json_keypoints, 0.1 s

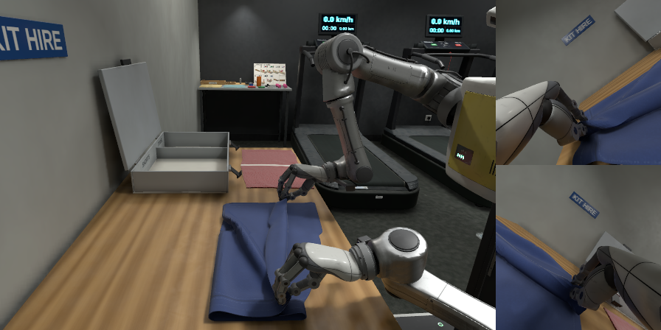R 590 -169 48, 64 -2 -77, 77 -1 64, 0, tips 16 37 133, 25 51 134, 6 51 135, -11 51 131. L 668 238 47, 64 -1 -77, -77 2 -64, 0, tips 16 -35 134, 25 -51 135, 3 -51 136, -11 -50 131. Base. Camera 777 729 479, -8 -94 -34, -100 8 2
{"right": {"points": [513.7, -166.7, 140.0, 582.5, -168.6, 41.2, 597.9, -168.8, 54.0], "thumb": [16.5, 37.4, 133.1], "index": [24.9, 50.5, 134.5], "middle": [5.7, 50.8, 135.3], "ring": [-11.1, 51.4, 131.5]}, "left": {"points": [591.1, 239.5, 139.1, 660.7, 238.2, 40.8, 676.0, 237.7, 53.7], "thumb": [16.0, -35.0, 133.9], "index": [25.3, -50.9, 134.7], "middle": [3.0, -50.8, 135.7], "ring": [-11.2, -50.5, 131.4]}, "base": [0.0, 0.0, 0.000]}

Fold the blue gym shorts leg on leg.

{"right": {"points": [513.1, -167.0, 139.8, 582.5, -169.1, 41.4, 597.8, -169.4, 54.3], "thumb": [19.2, 67.2, 119.4], "index": [19.6, 33.9, 126.2], "middle": [5.8, 40.8, 129.2], "ring": [-11.1, 50.8, 131.7]}, "left": {"points": [591.1, 239.6, 139.0, 660.7, 238.3, 40.8, 676.0, 237.8, 53.7], "thumb": [19.9, -68.5, 119.8], "index": [19.3, -33.5, 125.8], "middle": [5.3, -41.5, 130.0], "ring": [-11.1, -52.0, 131.6]}}
